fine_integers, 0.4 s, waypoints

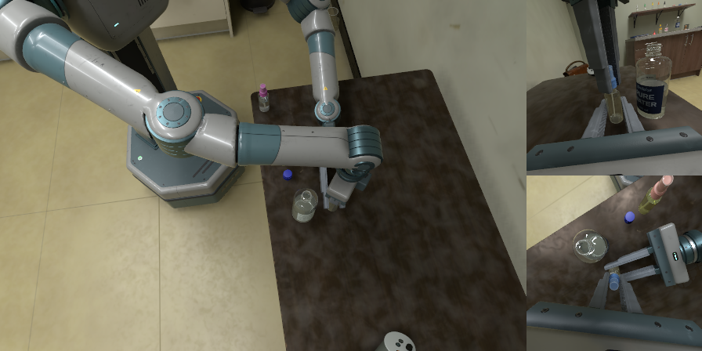R 788 -29 95, 0 0 -100, -13 99 0, 23. L 791 -34 38, 61 -75 -26, -77 -63 0, 32. Camera 834 -349 903, -27 28 -92, 79 61 -4
78790,-2918,9474,-2092,31346,-46,2269,79122,-3368,3753,19382,-9219,14916,3152

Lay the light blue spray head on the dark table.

78707,-2917,11127,-2081,31353,-55,1539,79119,-3362,3759,19381,-9224,14917,2365
